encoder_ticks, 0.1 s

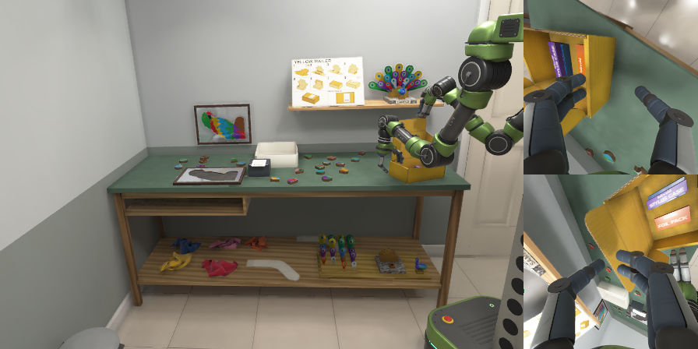R joints -30 25 113 -44 -79 -137, 646 -28 329, 53 -1 -85, -77 41 -49, 16, tips 0 -17 145, 12 16 147, -12 16 146. L joints -1 21 88 -11 -107 -92, 594 159 86, 1 -50 -87, 2 87 -50, 69, tips 0 44 145, 12 -43 147, -12 -43 146. Torso joints 636. Base. Camera -906 1355 703, 90 -29 -33, -32 -95 -4
1708,2333,3336,1543,1144,484,16,0,-17,145,12,16,147,-12,16,146,2032,2290,3044,1927,827,996,69,0,44,145,12,-43,147,-12,-43,146,636,0,0,2048

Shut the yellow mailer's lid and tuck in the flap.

1677,2344,3285,1530,1267,448,16,0,-17,145,12,16,147,-12,16,146,2032,2289,3044,1927,827,996,70,0,44,145,12,-43,147,-12,-43,146,636,0,0,2048
